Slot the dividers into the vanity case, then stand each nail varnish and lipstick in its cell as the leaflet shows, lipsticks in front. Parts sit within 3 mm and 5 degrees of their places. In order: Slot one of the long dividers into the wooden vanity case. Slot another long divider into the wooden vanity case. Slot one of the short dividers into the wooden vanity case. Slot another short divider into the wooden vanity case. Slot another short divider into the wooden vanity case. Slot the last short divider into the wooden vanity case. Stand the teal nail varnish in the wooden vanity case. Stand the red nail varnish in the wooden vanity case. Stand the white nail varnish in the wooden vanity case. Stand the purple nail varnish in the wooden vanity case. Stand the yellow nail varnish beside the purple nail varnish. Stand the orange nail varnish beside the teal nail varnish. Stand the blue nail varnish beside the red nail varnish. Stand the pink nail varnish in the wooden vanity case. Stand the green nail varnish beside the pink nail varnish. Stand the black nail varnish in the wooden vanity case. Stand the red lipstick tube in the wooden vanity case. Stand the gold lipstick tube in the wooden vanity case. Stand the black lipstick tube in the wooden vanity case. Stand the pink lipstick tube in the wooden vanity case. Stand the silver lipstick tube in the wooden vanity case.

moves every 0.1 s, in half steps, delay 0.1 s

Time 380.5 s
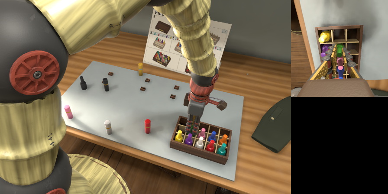C546 R545681385500600500535500594015e504525342

hold
hold
hold
hold
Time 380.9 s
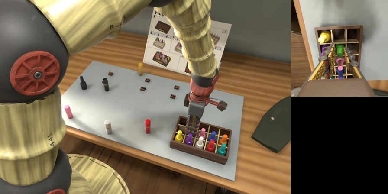C546 R545681385500600500535500594027e504525342

hold
hold
R499476497
R496454500
R478436513
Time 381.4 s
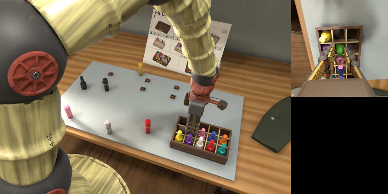C546 R545678385500600500535500594027e503524341

R454436525500500500509
R430456541
R413482552
R404498557
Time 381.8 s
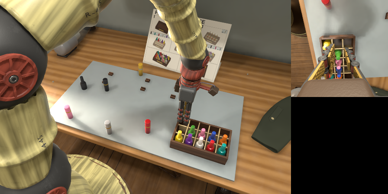C546 R534668391500600500535500594028e495516340

R404498557
R405498555
R406498553
R405498555
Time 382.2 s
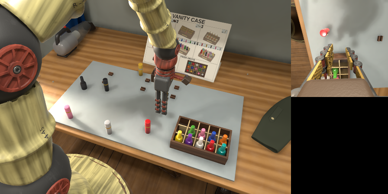C546 R514668404501600500535500594036e485516346

R405498555
R407498556
R407498556
R408498554
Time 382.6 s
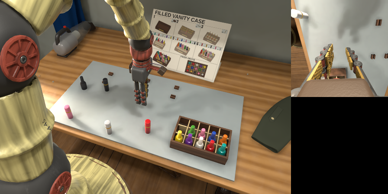C546 R494668416501600500535500594036e475516353

R406498553
R407496556
R408498554
R407498556
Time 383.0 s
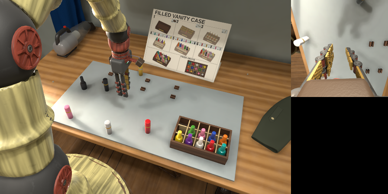C546 R474668428501600500535500594036e465519359

R407498556
R406498553
R408496554
R408496554
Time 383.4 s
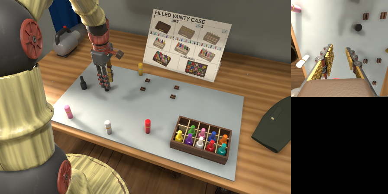C546 R453668440501600500535500594036e455523366

R408496554
R408498554
R408496554
R410498553
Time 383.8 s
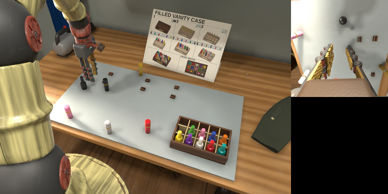C546 R434668452501600499535500594036e445529372

R416500549501500503500
R442512533
R471520514
R490514503
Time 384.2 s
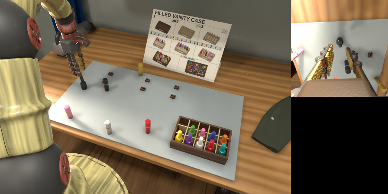C546 R418671462501600499535501594036e436537379

hold
R501496496
hold
hold
